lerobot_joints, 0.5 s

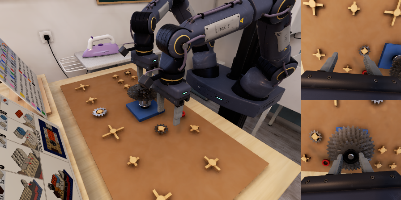R joints -15 46 12 68 -27 77 24, 554 -62 156, 0 0 -100, 14 -99 0, 41. L joints -18 49 -16 58 -8 77 9, 605 155 152, 0 0 -100, 0 -100 0, 67. Torso joints 508. Base. Camera 879 460 482, -46 -68 -56, -83 56 0
{"right_j1.pos": -14.7, "right_j2.pos": 45.7, "right_j3.pos": 11.7, "right_j4.pos": 68.3, "right_j5.pos": -27.4, "right_j6.pos": 76.6, "right_j7.pos": 24.3, "right_grip.pos": 37, "left_j1.pos": -18.2, "left_j2.pos": 48.9, "left_j3.pos": -15.9, "left_j4.pos": 57.6, "left_j5.pos": -8.4, "left_j6.pos": 77.4, "left_j7.pos": 9.4, "left_grip.pos": 61, "t1.pos": 508.1, "forward.pos": 0.0, "left.pos": 0.0, "turn_left.pos": 0.0}

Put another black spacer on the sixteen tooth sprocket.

{"right_j1.pos": -14.4, "right_j2.pos": 46.1, "right_j3.pos": 11.5, "right_j4.pos": 68.9, "right_j5.pos": -27.6, "right_j6.pos": 75.5, "right_j7.pos": 24.3, "right_grip.pos": 29, "left_j1.pos": -18.2, "left_j2.pos": 48.9, "left_j3.pos": -15.9, "left_j4.pos": 57.6, "left_j5.pos": -8.4, "left_j6.pos": 77.4, "left_j7.pos": 9.5, "left_grip.pos": 61, "t1.pos": 508.1, "forward.pos": 0.0, "left.pos": 0.0, "turn_left.pos": 0.0}
